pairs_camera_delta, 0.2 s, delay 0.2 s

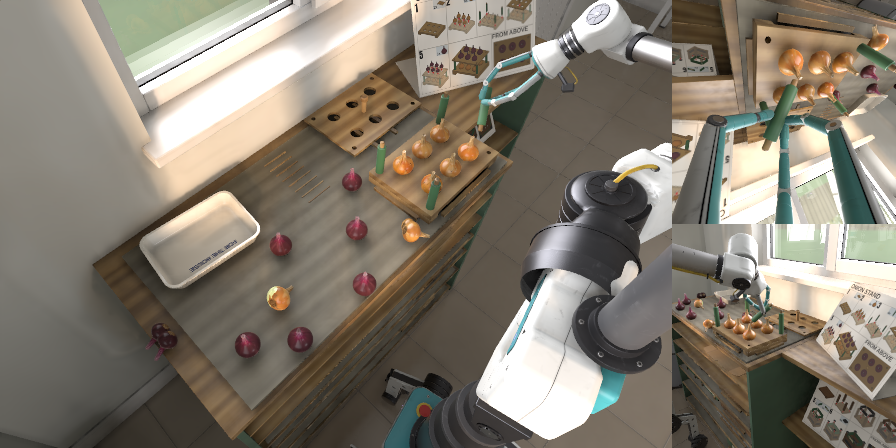R 384 -319 1146, -65 37 67, -72 -2 -69, 13, tips 0 -24 200, 5 4 200, -8 5 201. Base. Camera 969, -1 -56 -83

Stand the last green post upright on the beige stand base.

position x=+10 y=+8 z=-12 rotation rx=+13.5 ry=-11.3 rz=-9.9 grip=-13 thumb thumb_x=+0 thumb_y=+14 thumb_z=-4 index index_x=-2 index_y=-9 index_z=-2 middle middle_x=+5 middle_y=-14 middle_z=-4 | base forward=+0 left=+0 turn_left=+0.0
